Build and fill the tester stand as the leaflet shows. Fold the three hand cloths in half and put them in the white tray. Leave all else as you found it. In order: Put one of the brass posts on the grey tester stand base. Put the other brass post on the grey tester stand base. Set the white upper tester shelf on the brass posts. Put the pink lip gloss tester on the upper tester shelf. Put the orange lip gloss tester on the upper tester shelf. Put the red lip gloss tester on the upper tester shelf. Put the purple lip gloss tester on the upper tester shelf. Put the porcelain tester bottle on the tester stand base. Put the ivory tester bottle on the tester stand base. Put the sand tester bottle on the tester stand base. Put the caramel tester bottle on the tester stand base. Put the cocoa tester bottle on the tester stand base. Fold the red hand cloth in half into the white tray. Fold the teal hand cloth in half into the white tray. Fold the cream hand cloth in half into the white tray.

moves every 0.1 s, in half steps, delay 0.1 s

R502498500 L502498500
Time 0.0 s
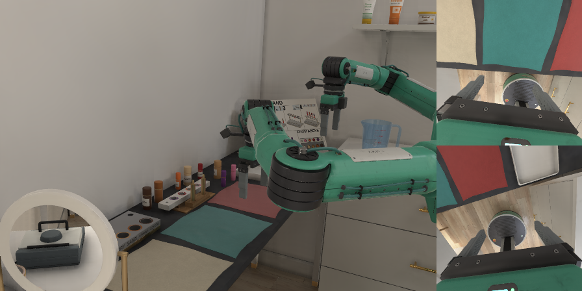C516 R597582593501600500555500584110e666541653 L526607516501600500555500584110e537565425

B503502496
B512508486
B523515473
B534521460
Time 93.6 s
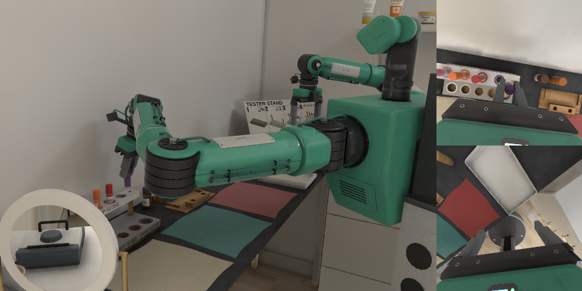C516 R583582628501600499582500557110e670541658 L431606533470594516545500589018e479566437

L487518478
L494514487
L501506494
L502500498
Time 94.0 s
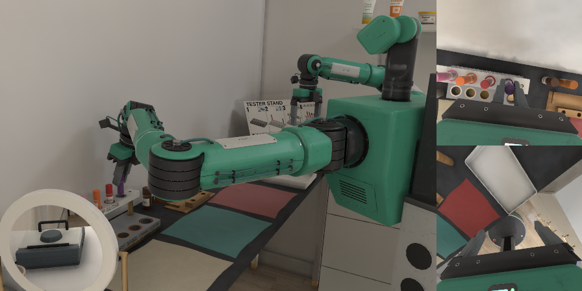C516 R583582628501600499582500557110e670541658 L429609529470594516545500589018e481566435

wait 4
L504496501
hold
L504496501
L504498501
hold
hold
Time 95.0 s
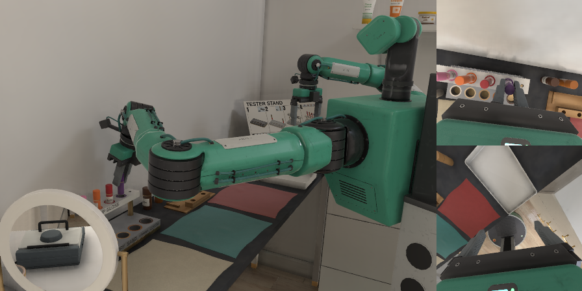C516 R583582628501600499582500557110e670541658 L429610530470594516545500589018e481566435

L504498499
L504500499
L504502499
L502504498
L502506498
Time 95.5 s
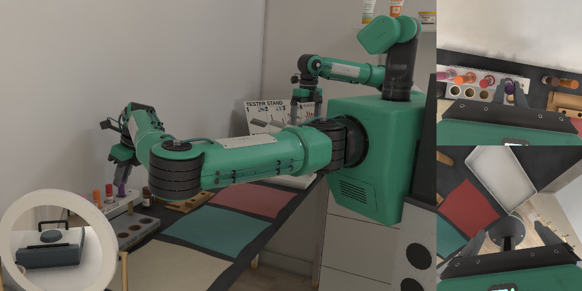C516 R583582628501600499582500557110e670541658 L430610529470594516545500589018e481566435

L502508498
L504510501
L502510500
L502508500
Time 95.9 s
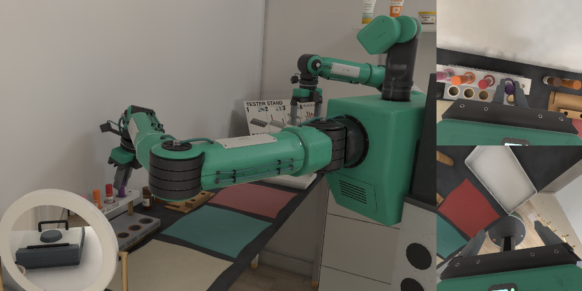C516 R583582628501600499582500557110e670541658 L430613529470594516545500589018e481566435

L502506498
L504504499
hold
L502500500
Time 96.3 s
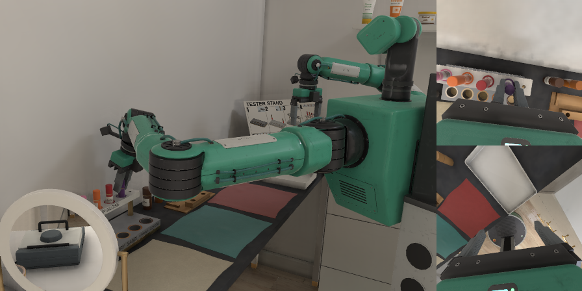C516 R583582628501600499582500557110e670541658 L430614529469594516545500589018e481566435

hold
hold
L502500498500500500518
L502498498
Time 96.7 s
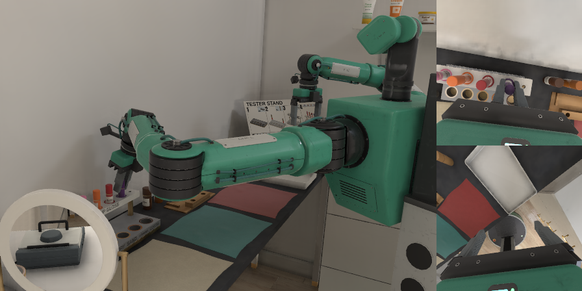C516 R583582628501600499582500557110e670541658 L430614529469594515545500589025e481566435

hold
hold
hold
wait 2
L508488497500500502510
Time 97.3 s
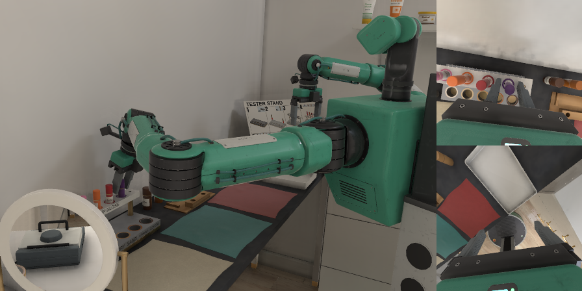C516 R583582628501600499582500557110e670541658 L430614529470594516545500589036e481566435

L515476492
L524462487
L531454482
L531460466e518504474
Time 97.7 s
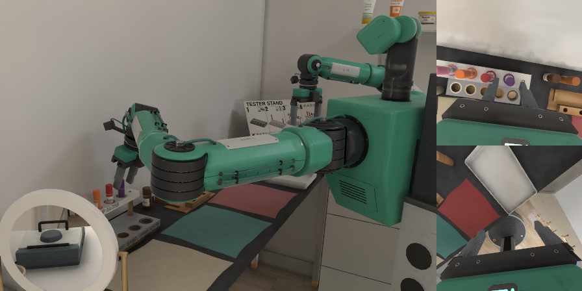C516 R583582628501600499582500557110e670541658 L434608527469594516545500589046e483566432

L530474448e530508460
L527488427e545508444
L523500410e560506434
Re498502502 L515508401498498500500e566506435
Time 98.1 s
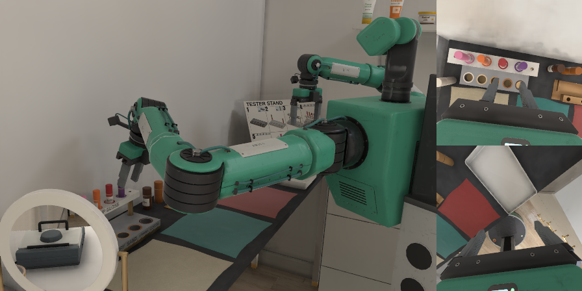C516 R583582628501600499582500557110e670542657 L439605512469594516545500589046e494567419

L502512401498496500500e565508445
L481516406500494500500
L467522408500492500500
L461524409498492500500
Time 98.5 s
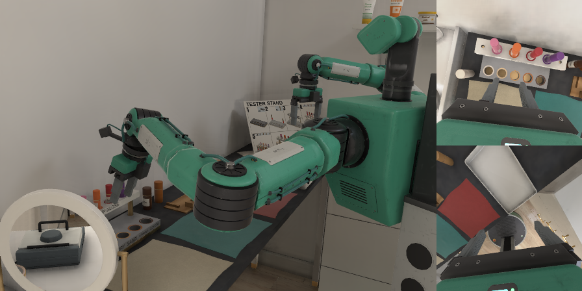C516 R583582628501600499582500557110e670541658 L436609492468594514541500591046e507568409

L458522413500492500500e531502480
L460520415500492500500e527506484
L465520422500492502500e524506485
L471524435e515502492
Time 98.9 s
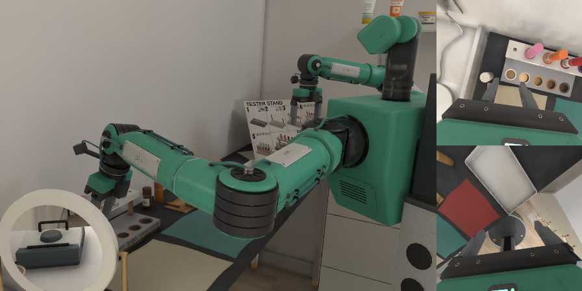C516 R583582628501600499582500557110e670541658 L426616472468594512536500593046e514569404

L476528446e511500494
L482528459498498500500e505500497
L488524470e502504500
L493516481
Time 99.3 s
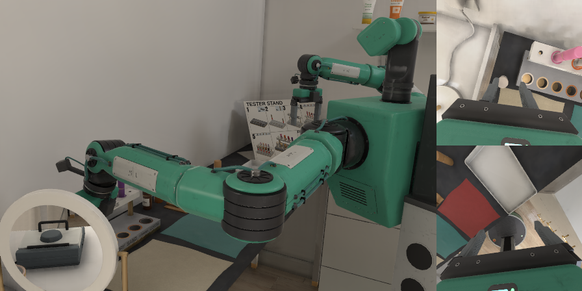C516 R583581628501600499582500557110e670542658 L422621464468594511535501594046e516570403

L496512487
L501508492
hold
hold
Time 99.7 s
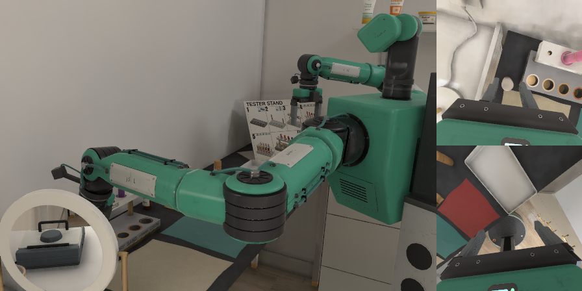C516 R583582628501600499582500557110e670541658 L422623462468594511535501594046e516569403

L502506498502500500497
L502518498502500500497
L502528498
L502532498
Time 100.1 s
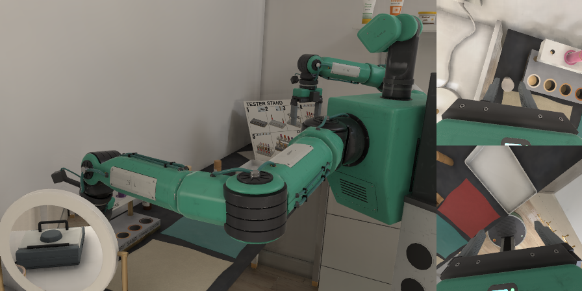C516 R583582628501600499582500557110e670541658 L422627462468594512535500594043e516569403

L502532498
L502526498
L502520498
L502514498502502500500
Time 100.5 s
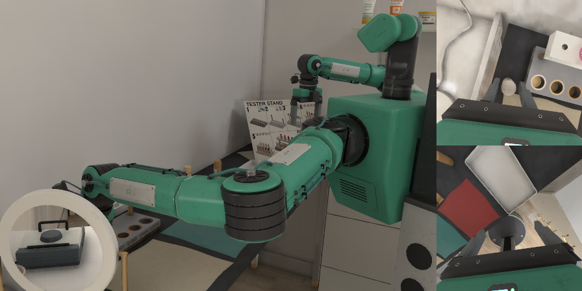C516 R583582628501600499582500557110e670541658 L422634462468594512535500594043e516569403

hold
L502500500500500500500
hold
hold
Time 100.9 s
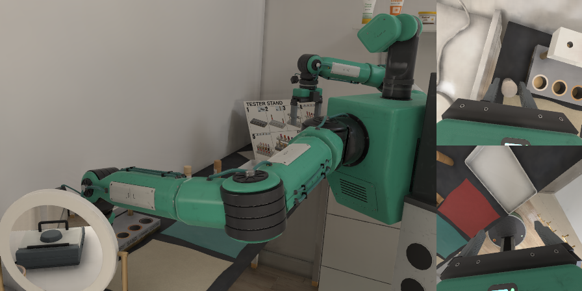C516 R583582628501600499582500557110e670541658 L422635462468594512535500594043e515569403

L502496500500500500460
L502496498500500500460
L502498498500500500460e498508502
hold
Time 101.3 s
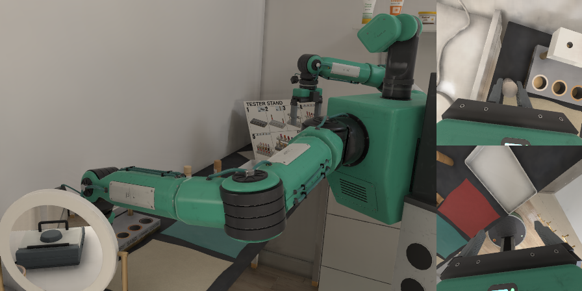C516 R583582628501600499582500557110e670541658 L422635462468594512535500594029e515570403

hold
hold
hold
L502486500
L504472501
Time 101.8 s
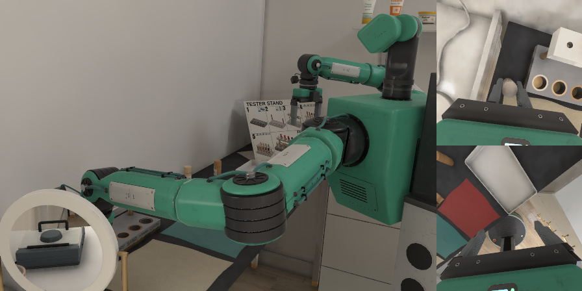C516 R583582628501600499582500557110e670541658 L422634462468594512535500594029e516570403

L504452501
L503440507
L506448531500506500500
L506466557500510500500
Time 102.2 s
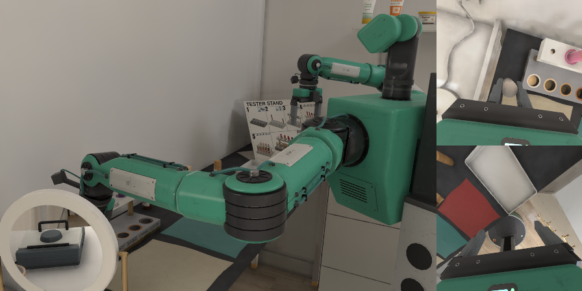C516 R583582628501600499582500557110e670541658 L422624465468594513537499593029e515569403

L506486568500510502500e467504521
L509498564500510502500
L511506550500508500500
L513514538500506500500
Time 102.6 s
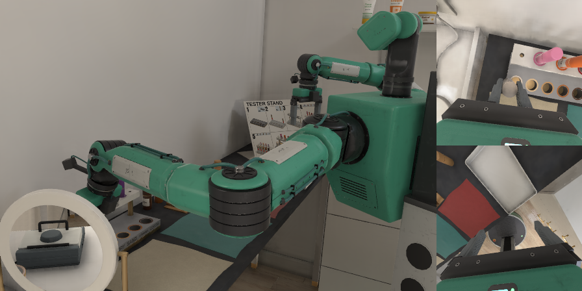C516 R583582628501600499582500557110e670540658 L423623478469594515543500590029e509569407

L510514526
L508512515
hold
hold
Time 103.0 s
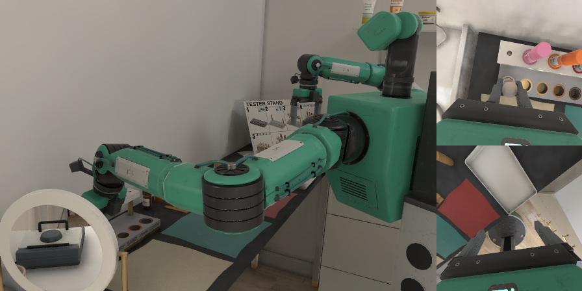C516 R583582628501600499582500557110e670540658 L424626482469594515544500590029e507568408

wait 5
L502498498
L502500498
L502504500
L502506500
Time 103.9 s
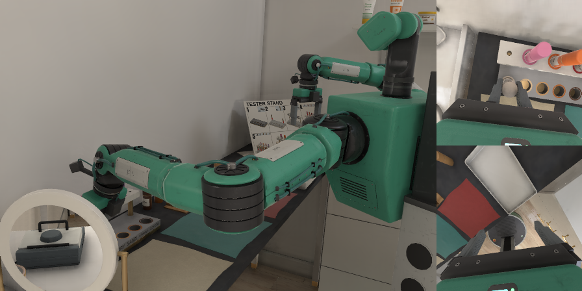C516 R583582628501600499582500557110e670540658 L424626482469594515545500590029e507568408

L502508498
L502510498
L502510500
L504510501
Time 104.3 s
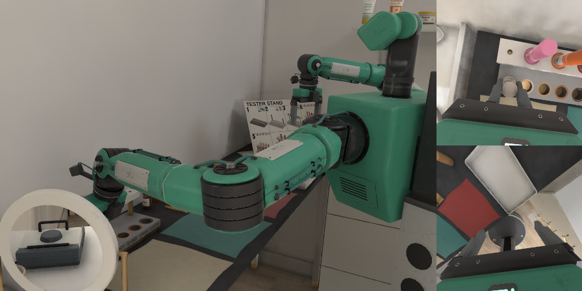C516 R583582628501600499582500557110e670540658 L424629482469594515544500590029e507568408

L504510501
L502508500
L502504500
L502500498
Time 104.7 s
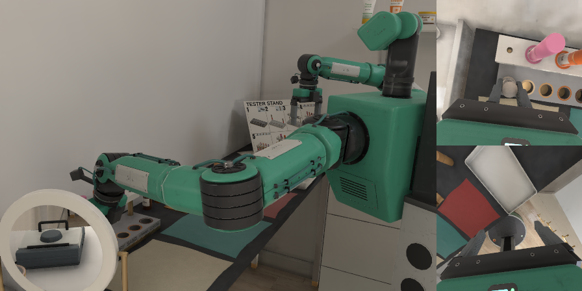C516 R583582628501600499582500557110e670540658 L424632482469594515544500590029e507568409

hold
hold
L502498498500500498515
hold
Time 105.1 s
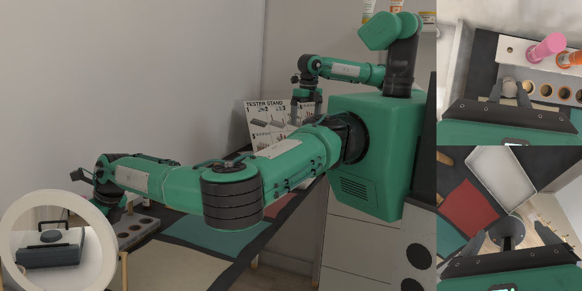C516 R583582628501600499582500557110e670540658 L424632482469594515544500590029e507568409

hold
hold
hold
hold
L504484499
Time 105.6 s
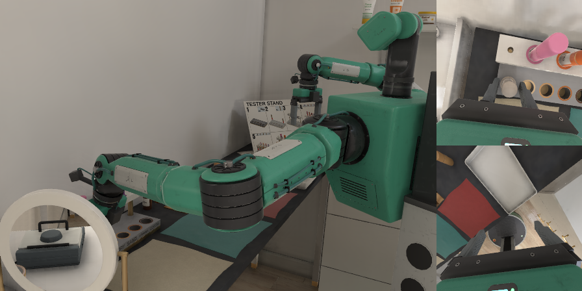C516 R583582628501600499582500557110e670540658 L424632482470594515544500590044e507568409

L506470499
L506452499500500502500
L508442501e505504497
L518446517e498506502
